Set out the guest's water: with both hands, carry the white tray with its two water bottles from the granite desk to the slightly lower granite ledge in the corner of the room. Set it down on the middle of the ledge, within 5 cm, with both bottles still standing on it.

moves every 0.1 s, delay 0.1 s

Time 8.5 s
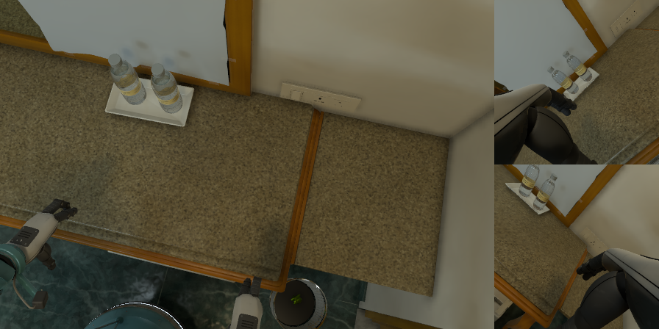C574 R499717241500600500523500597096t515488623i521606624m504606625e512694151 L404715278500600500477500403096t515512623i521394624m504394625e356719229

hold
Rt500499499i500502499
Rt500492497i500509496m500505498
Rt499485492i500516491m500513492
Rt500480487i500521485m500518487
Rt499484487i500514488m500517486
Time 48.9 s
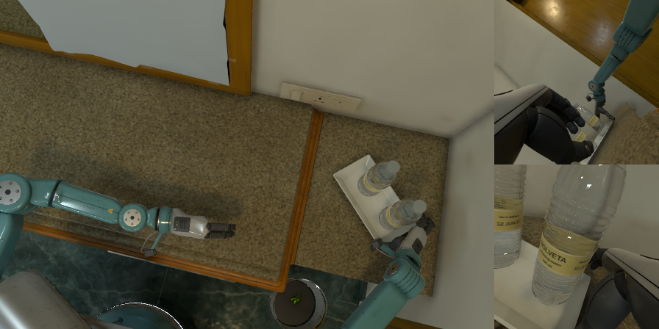C574 R604784288486594532586496551096t515466608i521628609m504628611e536744212 L487759286574567504434573517023t515472624i521434625m504434625e366737306

R502467483486502493500
R499467479484503492500
R494470474486503493500
R487473472491502496500
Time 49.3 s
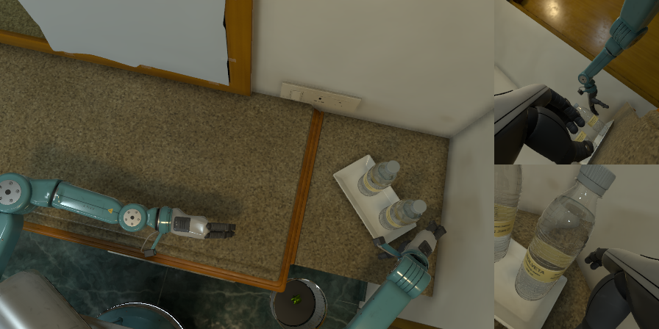C574 R605771280496599513587497548096t515465608i521628609m504628610e536740211 L487759286574567504434573517023t515472624i521434625m504434625e366737306

R485479474
R487485480499500500500
R492491488
hold
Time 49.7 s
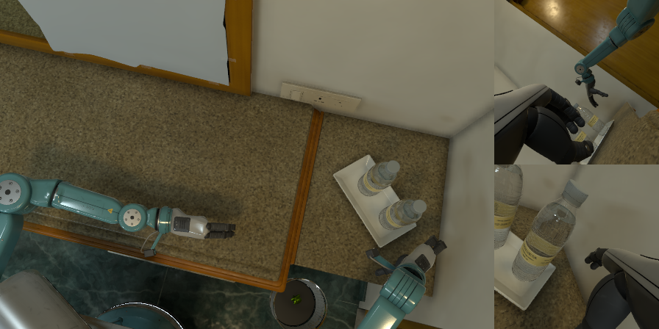C574 R599762270500600508588496547096t515465608i521628609m504628610e536739201 L487759286574567504434573517023t515472624i521434625m504434625e366737306

hold
hold
hold
hold
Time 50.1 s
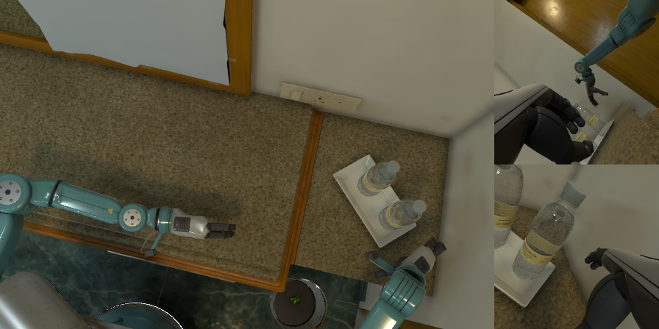C574 R599762269499600508588497548096t515465608i521628609m504628610e536739199 L487759286574567504434573517023t515472624i521434625m504434625e366737306

hold
hold
hold
hold
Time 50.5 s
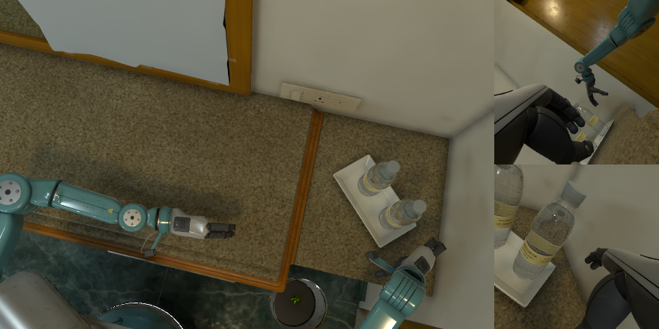C574 R599762269499600508588497548096t515465608i521628609m504628610e536739200 L487759286574567504434573517023t515472624i521434625m504434625e366737306

hold
hold
hold
hold
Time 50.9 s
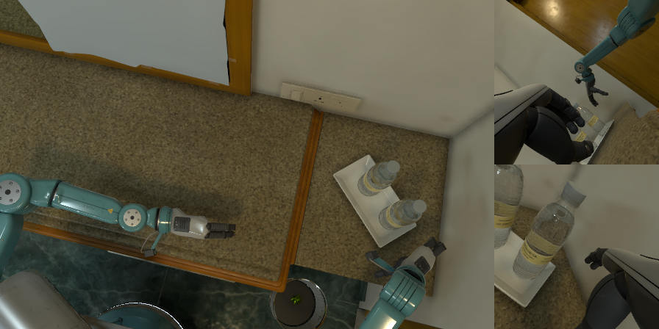C574 R599762269499600508588497548096t515465608i521628609m504628610e536739200 L487759286574567504434573517023t515472624i521434625m504434625e366737306

done
